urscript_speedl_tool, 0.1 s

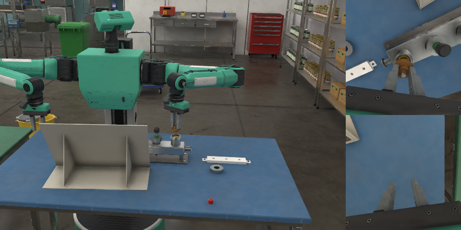R -614 662 1593, 1 100 0, -100 1 8, 33. L 26 625 1564, 0 100 -1, -77 0 64, 21. Base. Camera 1634, 1 34 94, 100 -2 0

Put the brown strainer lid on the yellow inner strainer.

speedl(in_tool([0.000, 0.000, 0.000, 0.00, 0.00, 0.00]), a=5) # right
rq_move(179) # right
speedl(in_tool([-0.002, 0.003, 0.098, 0.00, 0.00, 0.00]), a=5) # left
rq_move(236) # left
set_base([0.000, 0.000, 0.00])
